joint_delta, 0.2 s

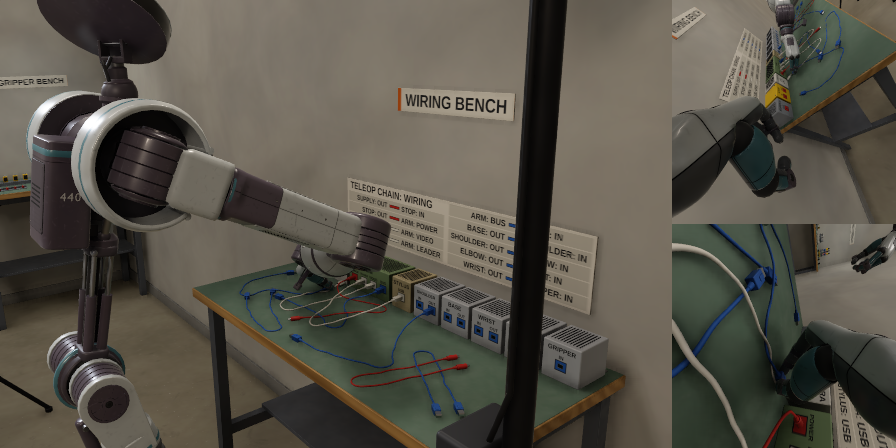R joints 74 12 -101 82 14 -31 7, 712 234 19, 71 1 -71, 0 100 1, 1, tips 21 43 153, 24 74 155, 9 55 87. L joints 108 73 -124 56 -27 62 57, 654 752 206, 37 10 -92, -27 96 -1, 15, tips 25 -34 133, 26 -83 135, 8 -54 93. Torso joints 557. Base. Camera -370 -1276 739, 58 77 -27, 80 -60 -2

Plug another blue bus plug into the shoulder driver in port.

R501500499501501498500499t501513496i503484495m500500496 L500500500500500500500501t500500500i501500500m501500500
